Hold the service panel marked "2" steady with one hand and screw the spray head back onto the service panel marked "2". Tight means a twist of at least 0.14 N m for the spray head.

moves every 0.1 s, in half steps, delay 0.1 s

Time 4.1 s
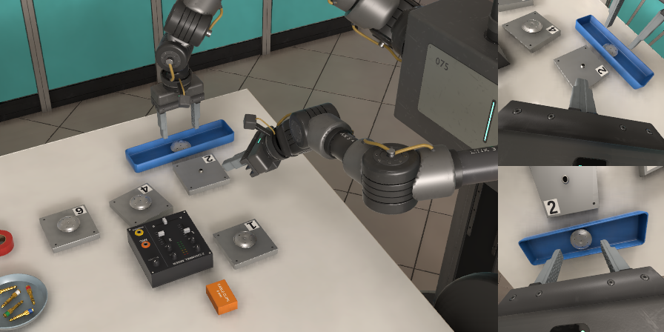C540 R465795632500600500412500453068e503690669 L491796604426562526534500594000e566739527

R500512500
R500528500
R501544502
R500550500
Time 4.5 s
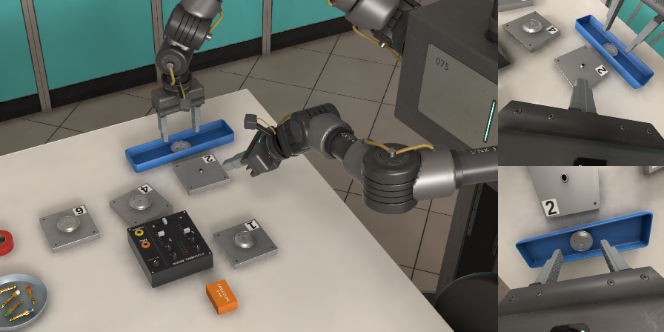C540 R465800633500600500412501453068e501693669 L491796604426562526534500594000e566739527

R500544500
R500530500
R500516500
R502508499
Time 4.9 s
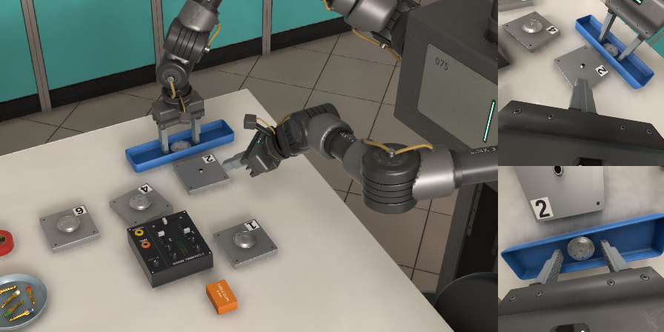C540 R465807633501600500412501453068e499697668 L491796604426562526534500594000e566739527

R500502500
hold
R500500500501498502470
hold
R500498500500500500500
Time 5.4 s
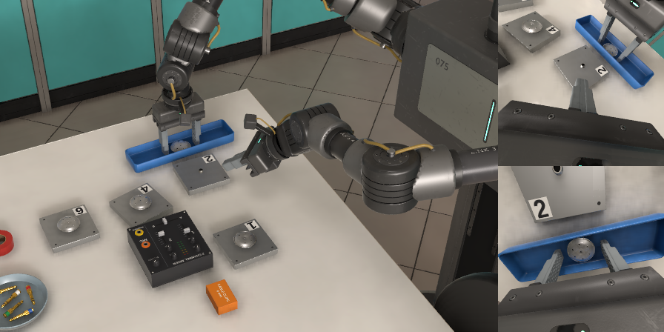C540 R464807633500600500412500453068e499697667 L491796604426562526534500594000e566739527

hold
hold
hold
R502500499
hold
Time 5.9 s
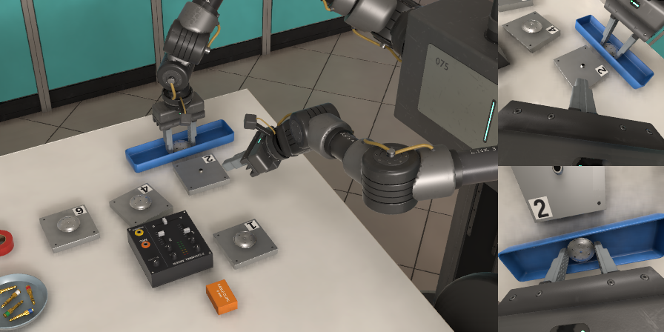C540 R465807633500600500412500453046e499697667 L491796604426562526534500594000e566739527

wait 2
R500492500
R500482500
R500466500
R502456499500496500500
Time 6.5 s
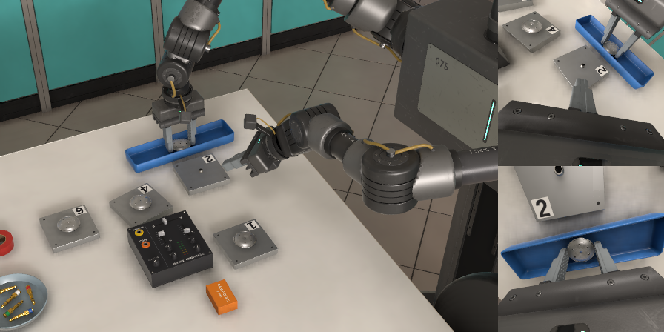C540 R464805633500600500412500453046e500696668 L491796604426562526534500594000e566739527

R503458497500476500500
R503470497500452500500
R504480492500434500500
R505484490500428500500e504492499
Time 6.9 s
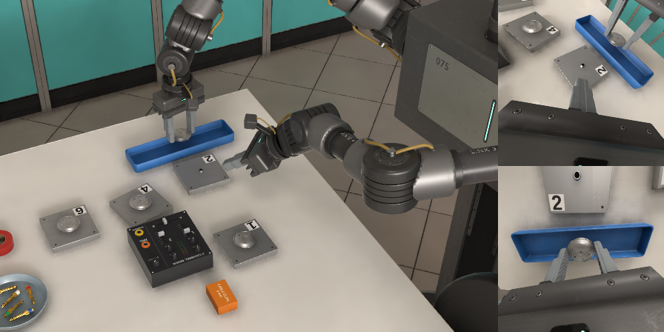C540 R465797632500600500429500429046e503690667 L491796604426562526534500594000e566739527

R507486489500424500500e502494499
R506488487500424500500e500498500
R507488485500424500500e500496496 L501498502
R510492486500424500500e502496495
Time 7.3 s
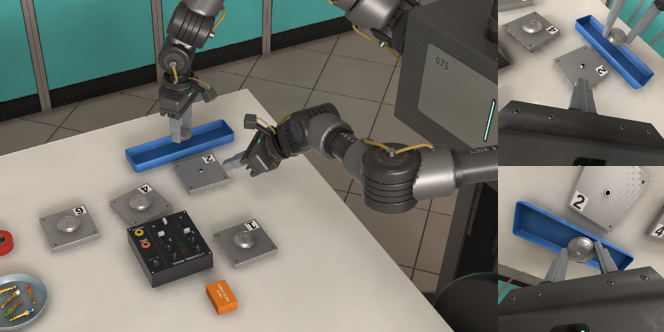C540 R466795629500600500476500403046e503689667 L491796604426562526534500594000e566739527

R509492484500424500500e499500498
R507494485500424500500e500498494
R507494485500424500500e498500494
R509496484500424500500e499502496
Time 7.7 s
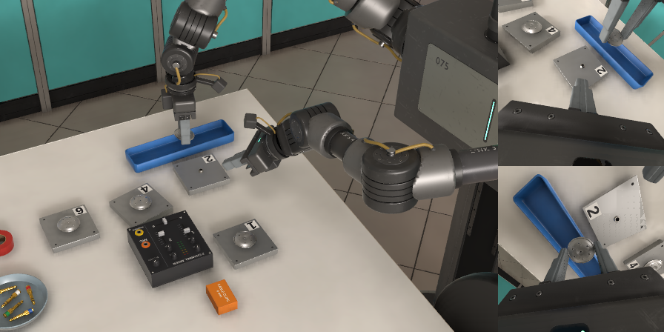C540 R468794626500600500530500404046e503689666 L491796604426562526534500594000e566739527

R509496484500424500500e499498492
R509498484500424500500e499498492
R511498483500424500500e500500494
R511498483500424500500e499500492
